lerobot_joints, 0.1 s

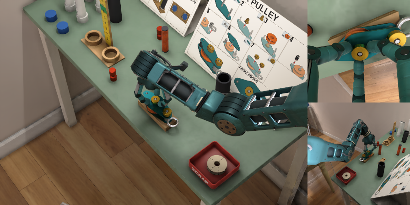R joints -15 40 68 -38 -94 -113, 603 73 66, 0 1 -100, -51 86 1, 29, tips 0 -22 151, 20 12 152, -20 11 152. Torso joints 615. Base. Camera -106 724 1316, 45 -41 -80, -70 -71 -3
{"j1.pos": -15.2, "j2.pos": 39.9, "j3.pos": 68.1, "j4.pos": -38.0, "j5.pos": -94.2, "j6.pos": -113.3, "grip.pos": 20, "thumb_x.pos": 0.0, "thumb_y.pos": -22.1, "thumb_z.pos": 150.8, "index_x.pos": 20.5, "index_y.pos": 11.8, "index_z.pos": 151.5, "middle_x.pos": -19.8, "middle_y.pos": 11.4, "middle_z.pos": 152.5, "t1.pos": 614.6, "forward.pos": 0.0, "left.pos": 0.0, "turn_left.pos": 0.0}

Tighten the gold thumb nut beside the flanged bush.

{"j1.pos": -13.3, "j2.pos": 34.2, "j3.pos": 78.6, "j4.pos": -27.6, "j5.pos": -83.5, "j6.pos": -137.9, "grip.pos": 18, "thumb_x.pos": 0.0, "thumb_y.pos": -22.2, "thumb_z.pos": 152.1, "index_x.pos": 19.0, "index_y.pos": 10.8, "index_z.pos": 152.6, "middle_x.pos": -16.3, "middle_y.pos": 9.9, "middle_z.pos": 152.5, "t1.pos": 614.6, "forward.pos": 0.0, "left.pos": 0.0, "turn_left.pos": 0.0}
